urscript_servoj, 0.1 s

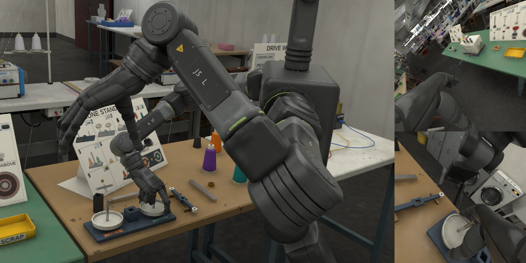R joints 73 23 -105 75 -63 80 70, 364 -103 42, -5 -7 -100, -91 42 2, 86, tips 14 -2 124, 24 100 126, 6 98 125, -10 43 56, -22 42 51. L joints 115 91 -74 121 84 -100 43, 332 433 452, 0 -1 -100, -96 -29 1, 96, tips 15 12 123, 21 -106 124, 4 -106 125, -13 -107 122, -28 -104 102. Torso joints 377. Base. Camera 93 1070 711, 12 -94 -32, -99 -15 7
servoj([1.2761, 0.4083, -1.8333, 1.3044, -1.1043, 1.3958, 1.2274]) # right
rq_move(26) # right
set_thumb([0.014, -0.002, 0.124]) # right
set_index([0.024, 0.100, 0.126]) # right
set_middle([0.006, 0.098, 0.125]) # right
set_ring([-0.010, 0.043, 0.056]) # right
set_little([-0.022, 0.042, 0.051]) # right
servoj([2.0043, 1.5798, -1.2860, 2.1073, 1.4696, -1.7390, 0.7561]) # left
rq_move(0) # left
set_thumb([0.015, 0.012, 0.123]) # left
set_index([0.021, -0.106, 0.124]) # left
set_middle([0.004, -0.106, 0.125]) # left
set_ring([-0.013, -0.107, 0.122]) # left
set_little([-0.028, -0.104, 0.102]) # left
set_torso([0.377])
set_base([0.000, 0.000, 0.0000])

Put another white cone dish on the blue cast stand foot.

servoj([1.2754, 0.4077, -1.8336, 1.3022, -1.1057, 1.3940, 1.2251]) # right
rq_move(65) # right
set_thumb([0.014, 0.005, 0.125]) # right
set_index([0.024, 0.098, 0.127]) # right
set_middle([0.006, 0.096, 0.125]) # right
set_ring([-0.011, 0.043, 0.055]) # right
set_base([0.000, 0.000, 0.0002])
